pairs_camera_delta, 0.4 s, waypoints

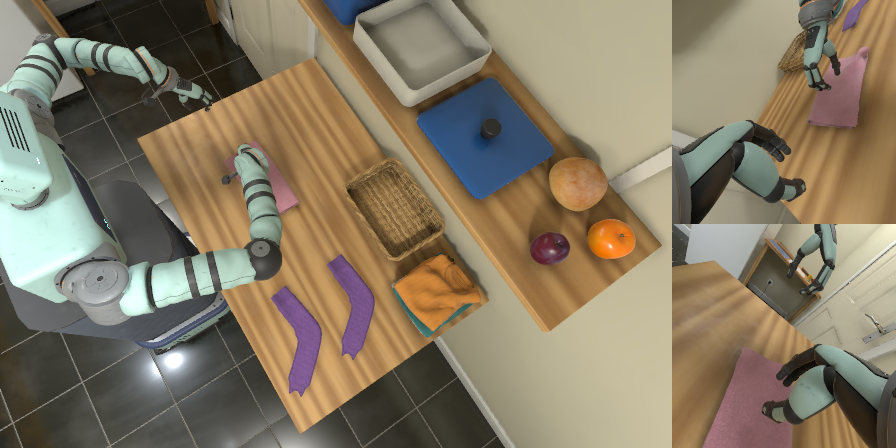R -271 -182 1242, -9 31 95, -27 -92 28, 31, tips 13 17 105, 18 61 106, 3 61 105. L -414 -350 1220, -7 31 95, -99 7 -10, 34, tips 12 -16 104, 18 -63 105, 3 -63 105. Base. Camera 1221, 8 -31 -95

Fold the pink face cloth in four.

R: position x=-27 y=-47 z=+60 rotation rx=+2.0 ry=-6.3 rz=-20.2 grip=-2 thumb thumb_x=+0 thumb_y=+1 thumb_z=+0 index index_x=+0 index_y=-1 index_z=+0 middle middle_x=+0 middle_y=+0 middle_z=+0 | L: position x=-26 y=-35 z=-11 rotation rx=-0.3 ry=+0.9 rz=+3.3 grip=+1 thumb thumb_x=+0 thumb_y=+0 thumb_z=+0 index index_x=+0 index_y=+1 index_z=+0 middle middle_x=+0 middle_y=+0 middle_z=+0 | base forward=+0 left=+0 turn_left=+0.0
